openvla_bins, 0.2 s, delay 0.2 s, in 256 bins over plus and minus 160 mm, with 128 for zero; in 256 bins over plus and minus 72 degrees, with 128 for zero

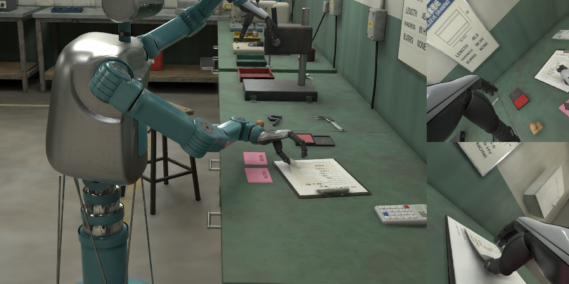R 273 51 2007, 59 80 -6, 66 -53 -53, 41, tips 15 19 124, 21 75 126, 4 74 125. L 155 -365 2179, -2 95 31, -100 -2 0, 96, tips 15 12 123, 21 -106 124, 4 -106 125. Camera 705, 2 -95 -31

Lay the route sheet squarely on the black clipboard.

115 120 132 128 128 129 107 128 128 128 128 128 128 128 128 128 128 128 128 128 128 128 255 128 128 128 128 128 128 128 128 128
